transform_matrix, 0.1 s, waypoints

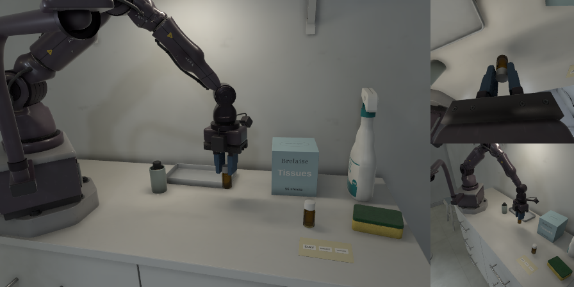R 399 -223 96, 0 0 -100, 57 -82 0, 21. Camera 12 -849 407, 47 82 -32, 86 -51 -4
matrix: 0.824 0.566 -0.003 0.399 0.566 -0.824 -0.002 -0.223 -0.004 0.000 -1.000 0.096; gripper: 0.021

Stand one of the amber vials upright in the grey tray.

matrix: 0.833 0.554 0.001 0.415 0.554 -0.833 0.000 -0.149 0.001 0.000 -1.000 0.095; gripper: 0.000
